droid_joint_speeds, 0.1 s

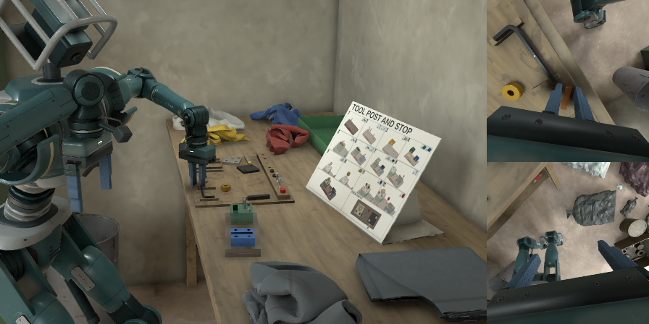R joints 134 81 -101 127 -64 112 -129, 290 -331 1059, 0 0 -100, 0 -100 0, 110. L joints 106 101 -122 135 -104 80 -76, 264 378 821, 0 0 -100, -93 37 0, 23. Torso joints 330. Base. Camera 857 -1369 1519, -24 92 -32, 97 25 0

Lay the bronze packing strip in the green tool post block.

[0.00, 0.00, 0.00, 0.00, 0.00, 0.00, 0.00, 0.00, 0.01, -0.01, 0.00, 0.00, 0.01, 0.01, 0.00, 1.00, 0.000, 0.000, 0.000, 0.00]
